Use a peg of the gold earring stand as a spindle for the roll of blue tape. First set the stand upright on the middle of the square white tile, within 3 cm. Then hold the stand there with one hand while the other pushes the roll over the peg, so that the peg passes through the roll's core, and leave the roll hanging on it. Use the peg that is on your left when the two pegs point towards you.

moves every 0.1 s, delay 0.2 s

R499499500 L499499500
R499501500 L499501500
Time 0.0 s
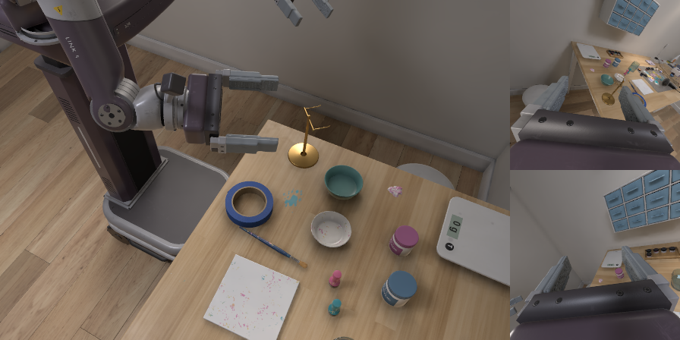C555 R508615358600507499497523403094e428551387 L535653473553528420421481442094e495568517

R499507500e500507500 L499506500e500507500
R499514501e500515500 L499513500e500514500
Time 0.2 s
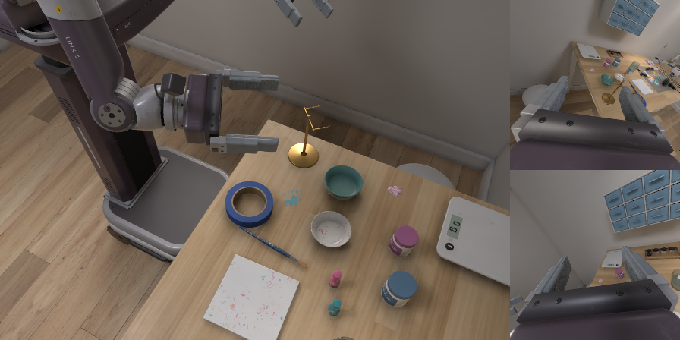C555 R508615358600507499497523403094e428551387 L535653473553528420421481442094e495568517

R499520501e500520500 L499520500e500521500
R499524500e501524498 L499524501e501525501
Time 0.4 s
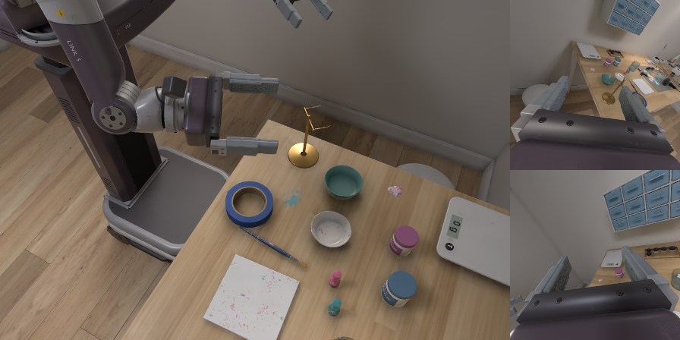C555 R508617358600508499497523403094e428552387 L535655473552528420421481442094e495569517

R499526500e501526498 L499526501e501527501
R499524500e500525499 L499524500e501525500
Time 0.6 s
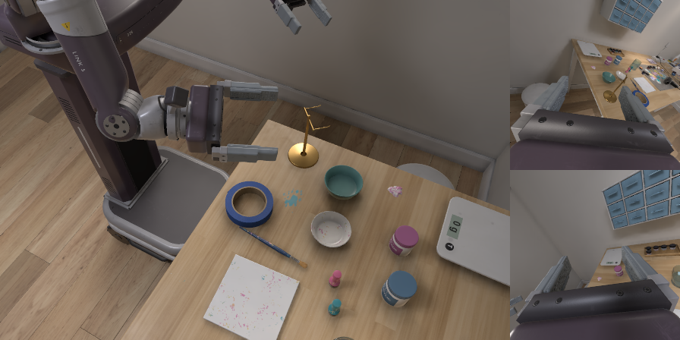C555 R508622358600508499497523403094e428557387 L535660473552528420421481442094e496574517

R499521500e500522500 L499521500e500522500
R498520500e500521500 L499520500e500521500
